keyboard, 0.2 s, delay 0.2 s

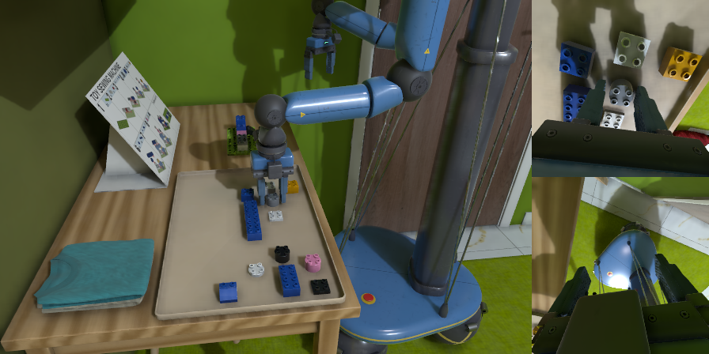R 182 416 1414, 0 100 -1, 78 0 62, 94. L 6 550 825, 0 100 0, 99 0 16, 41. Base. Camera 574, -1 51 86, 100 2 0

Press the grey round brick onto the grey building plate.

L> x40
